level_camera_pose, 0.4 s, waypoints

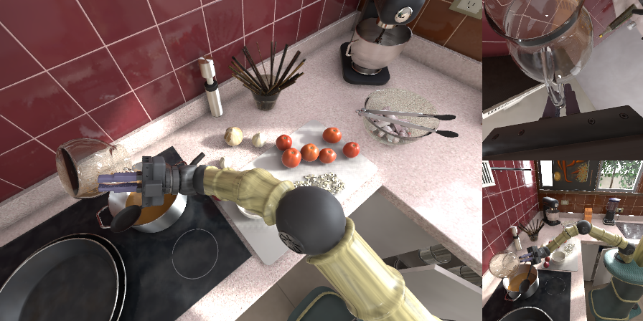R -321 407 202, -88 -43 -22, -22 76 -61, 11. Camera 1602, -5 85 52, 100 6 0
R420602300412457478478576439011

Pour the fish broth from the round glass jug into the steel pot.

R420601300413456478478576439000
